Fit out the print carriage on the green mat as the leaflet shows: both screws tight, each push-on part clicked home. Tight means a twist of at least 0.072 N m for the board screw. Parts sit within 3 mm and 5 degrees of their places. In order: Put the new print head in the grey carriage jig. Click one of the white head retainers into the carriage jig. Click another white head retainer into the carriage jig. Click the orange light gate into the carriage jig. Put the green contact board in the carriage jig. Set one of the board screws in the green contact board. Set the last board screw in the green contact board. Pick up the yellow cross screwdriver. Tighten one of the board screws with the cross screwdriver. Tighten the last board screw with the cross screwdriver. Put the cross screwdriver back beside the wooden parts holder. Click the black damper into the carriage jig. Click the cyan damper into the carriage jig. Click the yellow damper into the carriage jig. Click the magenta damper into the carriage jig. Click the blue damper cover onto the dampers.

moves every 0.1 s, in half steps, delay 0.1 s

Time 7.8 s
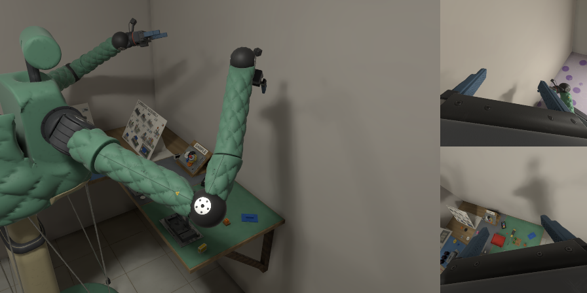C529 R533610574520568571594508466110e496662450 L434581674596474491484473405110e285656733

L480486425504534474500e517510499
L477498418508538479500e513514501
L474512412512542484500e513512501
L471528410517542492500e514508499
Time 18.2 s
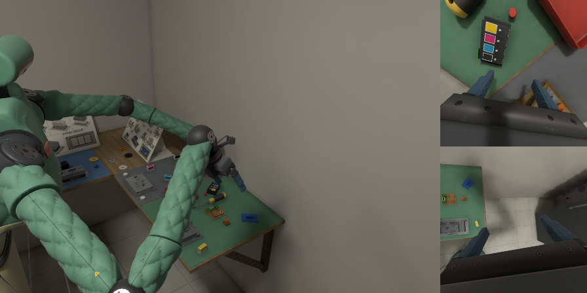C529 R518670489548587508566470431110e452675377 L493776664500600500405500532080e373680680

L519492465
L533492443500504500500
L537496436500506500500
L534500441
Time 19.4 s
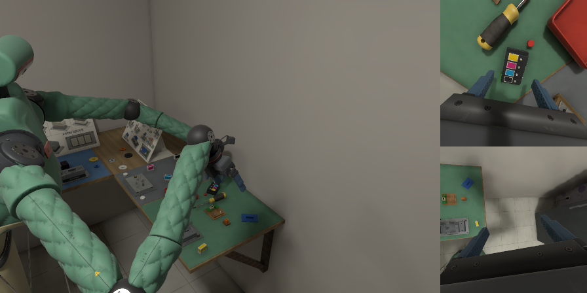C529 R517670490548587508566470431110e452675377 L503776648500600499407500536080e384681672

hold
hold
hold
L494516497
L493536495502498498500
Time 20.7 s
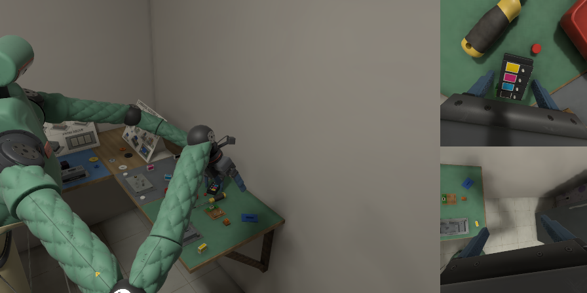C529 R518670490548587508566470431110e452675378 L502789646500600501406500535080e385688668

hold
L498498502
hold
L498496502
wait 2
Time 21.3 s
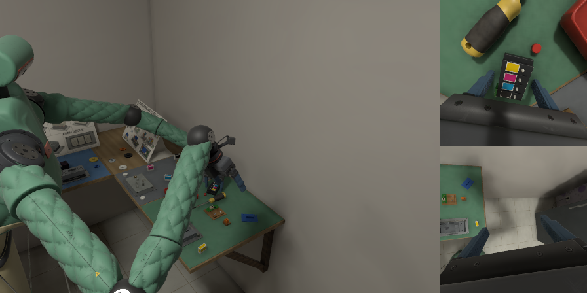C529 R518670489548587508566470431110e452675378 L502789647500600501406500535080e385688668

hold
L496498501500500500460
L498498502500500500460
L498498502500500500460
L498496500500500500460
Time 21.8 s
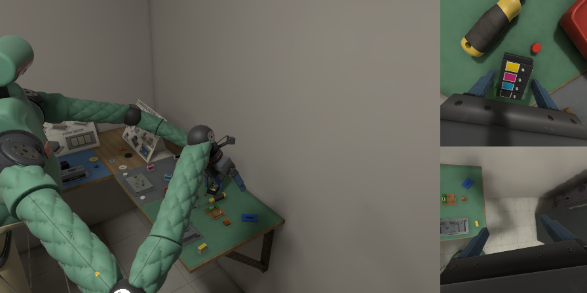C529 R518670489548587508566470431110e452675377 L503789647500600501406500535067e385688668

L496496499500500500460
L496496499500500500490
L498480502500500500490
L498450502500500500490e513480498
L498420502e506462509
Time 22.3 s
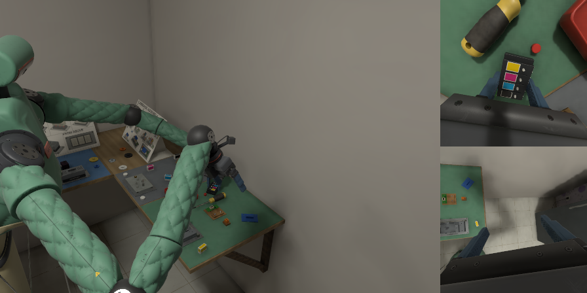C529 R518670490548587508566470431110e452675377 L502788647500600501406500535053e385687668

L496400499498500498500
L489398486499494494500
L479406463500486488500
L470424437502478480500
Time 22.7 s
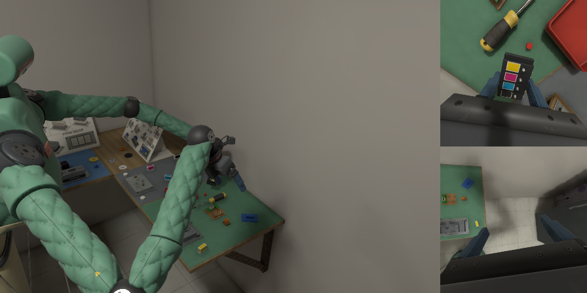C529 R518670489548587508566470431110e452675377 L502771646502600501406502534053e382678675

L459452419503472472500
L451470405502466470500
L447480398497464473500
L447486398494464478500
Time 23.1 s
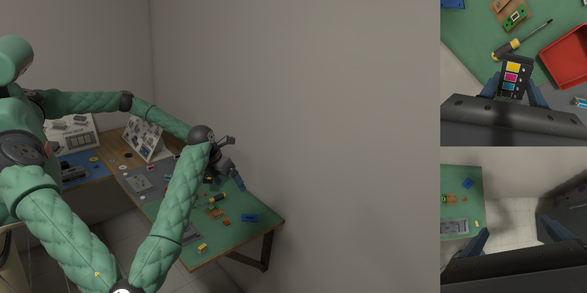C529 R517670489548587508566470431110e452675377 L494759630519598505403518516053e373674682

L445490397491466484500
L443492397487466491500
L442496399486466497500
L441500397487466506500
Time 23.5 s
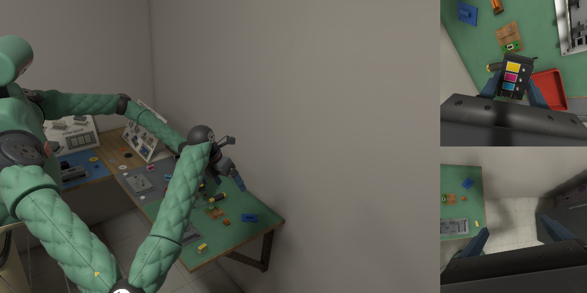C529 R518670489548587508566470431110e452675378 L483757608530595506405530490053e369680682

L435508394486464511500
L437510396486464518500
L436514400488464522500
L436520400491466527500
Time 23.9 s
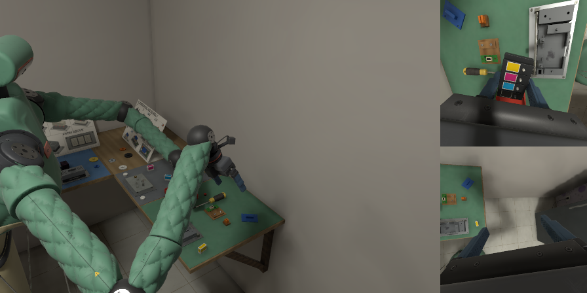C529 R518670489548587508566470431110e452676378 L471759587522598503410522463053e373689677

L440532409493470527500e544544443
L455544430495476524500
L466560453497484516500
L482566478498492508500
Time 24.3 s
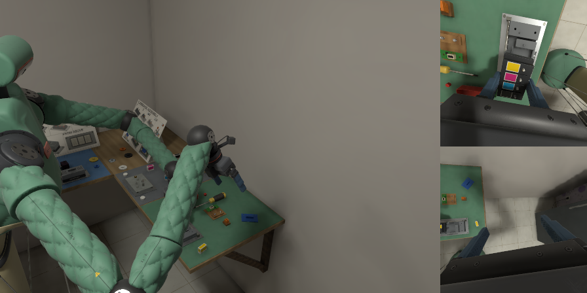C529 R518670489548587508566470431110e452676378 L460765568503600501418503443053e380698667

L491562492
L496542499
L496520501
L498502502
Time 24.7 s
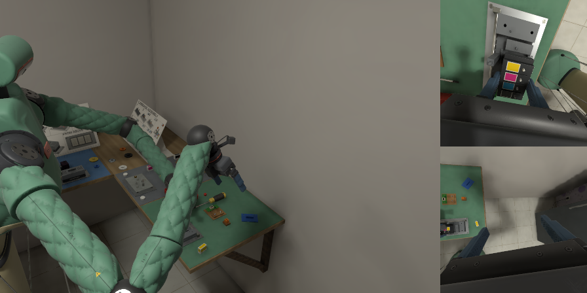C529 R518670490548587508566470431110e452676378 L458778565500600500420500440053e379704663

hold
hold
L501500504
L505504507500498500500
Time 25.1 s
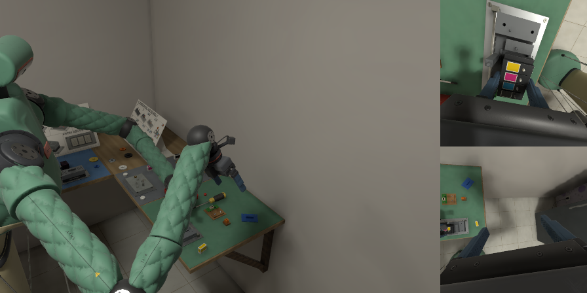C529 R518670489548587508566470431110e452676378 L458779565500600500420500441053e379705662

L505506507
L505506505
L504508503
L500508500
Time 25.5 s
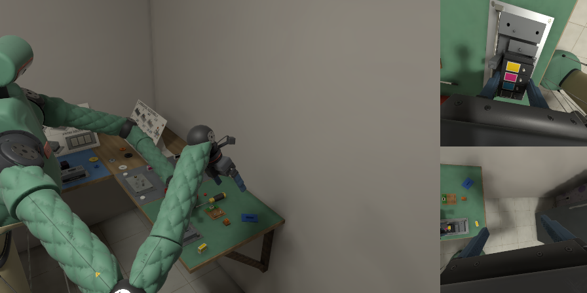C529 R518670490548587508566470431110e452676378 L459781566500600500420500440053e379705662

L496508501
L496508501
L498510502
L498510500
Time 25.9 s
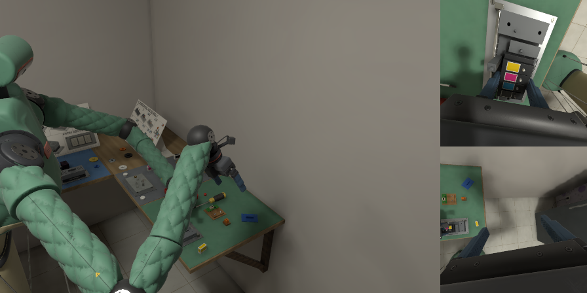C529 R518670489548587508566470431110e452676378 L459783566500600500420500440053e379706662

L498510502
L498508502
hold
hold
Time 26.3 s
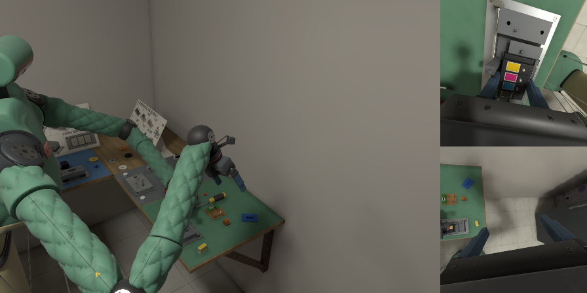C529 R518670489548587508566470431110e452676378 L460785566500600500420500440053e379707661

hold
L498498502
hold
hold
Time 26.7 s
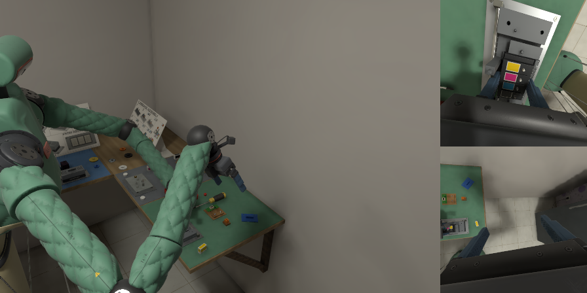C529 R518670489548587508566470431110e452676378 L460785566500600500420500440053e379707661

hold
L498496502
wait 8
R500498502 L498496502500500500515
R504500503
hold
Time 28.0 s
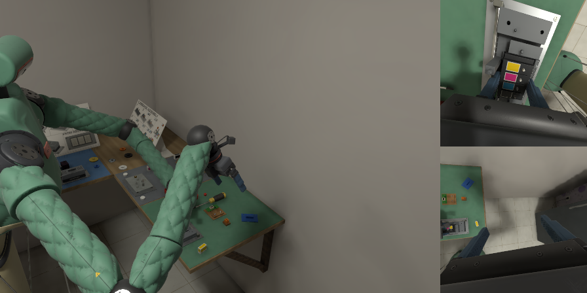C529 R518670489548587508566470431110e452676378 L459785567499600500420500440053e379707661

hold
hold
L498494500
L498474500
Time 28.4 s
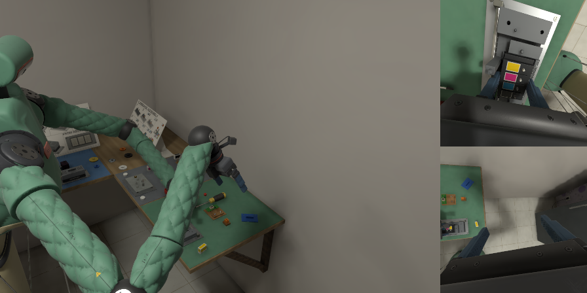C529 R518671490548587508566470431110e452676378 L459785567499600500420499440055e379707661

L496450499
L493426505500498498500
L485412513499496496500
L467422534500494490500
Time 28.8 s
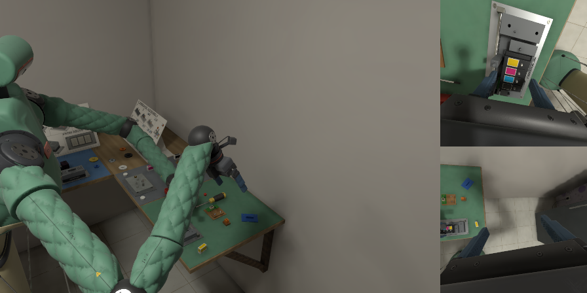C529 R519671490548587508566470431110e452676378 L459776567500600500420500439068e379703663

L449440553501490484500
L436462569500486482500
L430476574499486484500
L425486579501484486500
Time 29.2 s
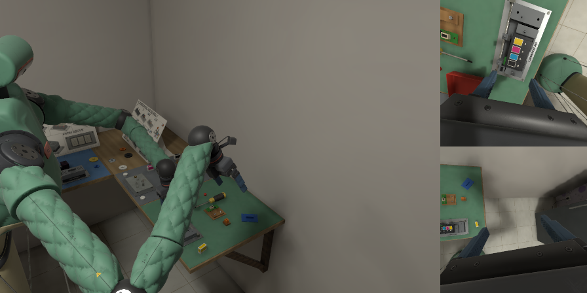C529 R518670490548587509566470431110e452676378 L450764576510599500425508434068e367698675

L424490577502484490500
L424494575501484496500
L424498577500484500500
L420504578499484506500e410472542
